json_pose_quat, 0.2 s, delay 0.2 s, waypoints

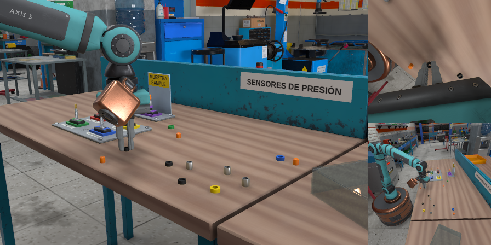R 729 -59 36, 0 0 -100, 99 -10 0, 10. Camera 542 -873 296, 36 90 -25, 92 -38 -2
{"arm": {"position": [0.729, -0.059, 0.036], "rotation": [0.000, -0.742, -0.670, 0.000], "gripper": 0.010}}

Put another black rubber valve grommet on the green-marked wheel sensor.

{"arm": {"position": [0.721, -0.016, 0.068], "rotation": [0.002, -0.744, -0.668, -0.001]}}
